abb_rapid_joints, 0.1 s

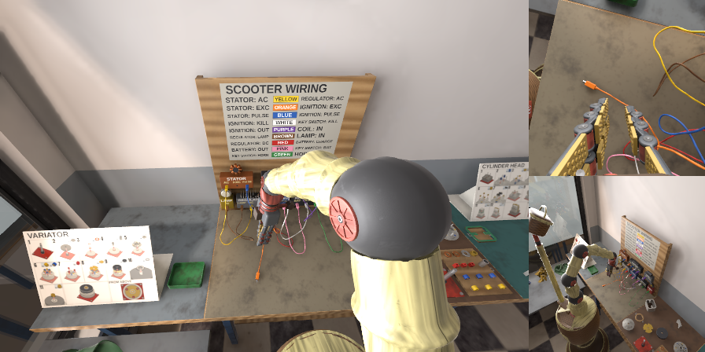R joints -1 -3 31 105 12 48 -101, 495 56 172, -1 16 -99, 100 8 1, 23. Torso joints 215. Base. Camera 58 169 866, 73 -21 -65, -27 -96 0
MoveAbsJ [-1.4,-3.1,31.1,104.5,12.5,48.1,-101.4], vmax, fine, tool0;
g_MoveTo 23.4;
Set_torso [214.9];
Set_base [0.0,0.0,0.0];

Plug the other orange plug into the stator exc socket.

MoveAbsJ [-2.4,-2.8,31.9,104.7,12.0,48.5,-110.7], vmax, fine, tool0;
Set_base [0.2,-0.1,0.0];
